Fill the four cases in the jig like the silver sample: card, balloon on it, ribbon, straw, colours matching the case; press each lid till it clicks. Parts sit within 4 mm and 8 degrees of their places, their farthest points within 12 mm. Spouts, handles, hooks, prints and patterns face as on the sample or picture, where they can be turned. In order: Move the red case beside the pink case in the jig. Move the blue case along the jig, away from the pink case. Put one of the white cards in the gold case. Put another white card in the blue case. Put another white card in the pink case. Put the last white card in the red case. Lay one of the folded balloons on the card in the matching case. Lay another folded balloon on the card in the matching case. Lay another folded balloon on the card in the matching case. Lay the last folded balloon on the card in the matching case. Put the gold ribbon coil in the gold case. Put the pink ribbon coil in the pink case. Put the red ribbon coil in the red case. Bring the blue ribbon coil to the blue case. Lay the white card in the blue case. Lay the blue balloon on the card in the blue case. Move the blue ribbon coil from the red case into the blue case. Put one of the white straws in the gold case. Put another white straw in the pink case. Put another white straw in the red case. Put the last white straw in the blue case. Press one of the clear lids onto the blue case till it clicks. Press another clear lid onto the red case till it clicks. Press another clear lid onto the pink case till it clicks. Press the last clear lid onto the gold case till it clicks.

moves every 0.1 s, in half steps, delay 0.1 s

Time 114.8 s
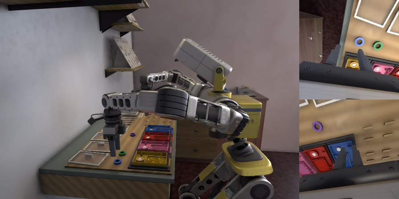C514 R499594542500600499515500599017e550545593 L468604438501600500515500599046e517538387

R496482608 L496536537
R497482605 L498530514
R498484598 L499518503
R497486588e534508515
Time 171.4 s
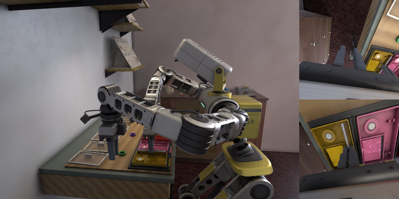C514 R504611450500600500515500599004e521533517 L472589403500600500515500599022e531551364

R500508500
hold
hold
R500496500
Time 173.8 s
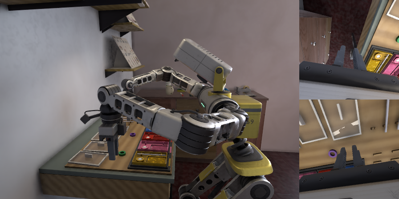C514 R470602540500600500515500599017e532538574 L472589403500600500515500599022e531551364

R459506601
R461510600
R464514592
R469516579
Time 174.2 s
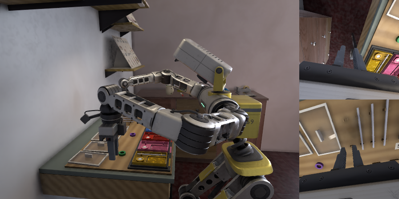C514 R461604561500600500515500599017e532544576 L472589403500600500515500599022e531551364

R480522551
R490524525
R494518507
hold
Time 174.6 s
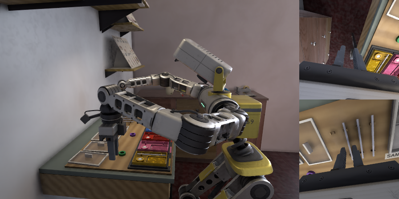C514 R459609568500600500515500599017e530547576 L472589403500600500515500599022e531551364

hold
hold
hold
R504514498e500496500
R505530496
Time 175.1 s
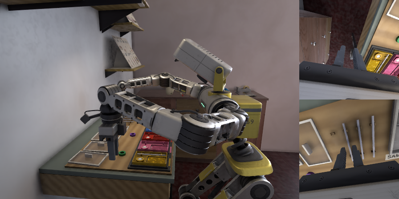C514 R458609568500600500515500599017e530547576 L472589403500600500515500599022e531551364

R505536496
R502536499
R501528502
R500518500
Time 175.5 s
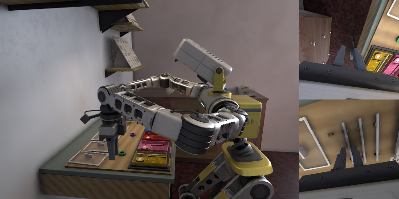C514 R459616567500600500515500599017e530549576 L472589403500600500515500599022e531551364

R500508500
hold
hold
R500500500500500500490
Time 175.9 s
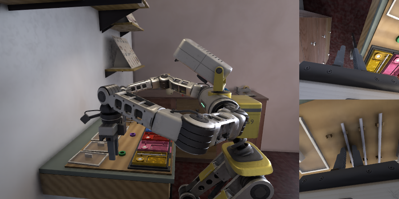C514 R459618567500600500515500599017e530550576 L472589403500600500515500599022e531551364

hold
hold
hold
R502488499
R501470497
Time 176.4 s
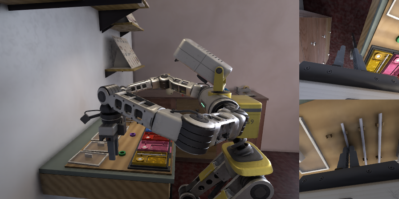C514 R459618567500600500515500599005e530549576 L472589403500600500515500599022e531551364

R510454480
R525448450
R540450426
R549462413
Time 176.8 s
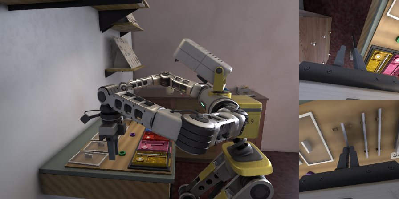C514 R463608560500600500515500599005e533543577 L472589403500600500515500599022e531551364

R553476406
R552482405
R552486405e502470486
R553490402
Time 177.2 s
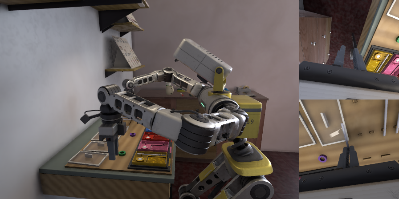C514 R474603541499600501515500599005e535537577 L472589403500600500515500599022e531551364

R553494402
R554496404
R554496404
R553498402
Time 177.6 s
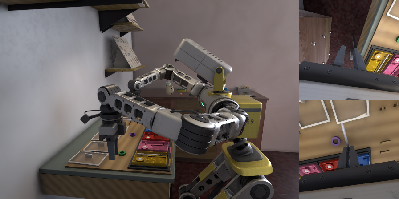C514 R485602520500600501515499599005e533532571 L472589403500600500515500599022e531551364

R553500402e481476449
R553502402e480476443
R553506402e479480437
R553508402
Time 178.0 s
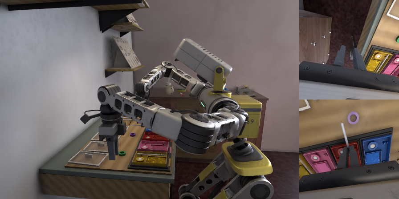C514 R497602499500600501515499599005e529527558 L472589403500600500515500599022e531551364

R551512407
R547516416
R536524436
R520528464
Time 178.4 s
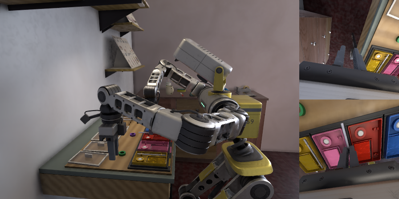C514 R507605480500600501515499599005e525526544 L472589403500600500515500599022e531551364

R507524486
R501512497
hold
hold
